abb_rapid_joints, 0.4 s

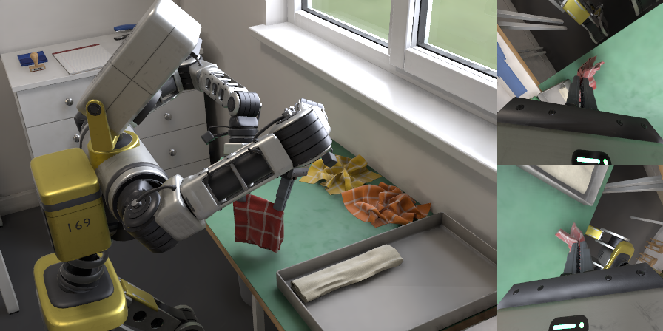R joints 121 20 -122 94 -43 94 110, 356 -117 140, -45 -18 -87, -68 -57 47, 3. L joints 99 24 -89 113 117 -67 37, 297 -47 142, -26 -41 -87, 68 57 -47, 4. Torso joints 297. Base. Camera -143 -1078 875, 35 79 -50, 90 -43 -5
T_ROB_R: MoveAbsJ [121.2,20.4,-121.9,94.4,-42.9,93.6,110.3], vmax, fine, tool0;
T_ROB_R: g_MoveTo 3.4;
T_ROB_L: MoveAbsJ [99.5,24.3,-89.4,113.0,116.7,-66.6,37.3], vmax, fine, tool0;
T_ROB_L: g_MoveTo 4.3;
Set_torso [297.3];
Set_base [0.0,0.0,0.0];

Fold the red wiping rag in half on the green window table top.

T_ROB_R: MoveAbsJ [119.2,18.2,-122.4,91.5,-43.0,94.6,109.3], vmax, fine, tool0;
T_ROB_R: g_MoveTo 0.0;
T_ROB_L: MoveAbsJ [97.4,25.7,-89.8,112.6,116.7,-66.3,35.2], vmax, fine, tool0;
T_ROB_L: g_MoveTo 0.0;
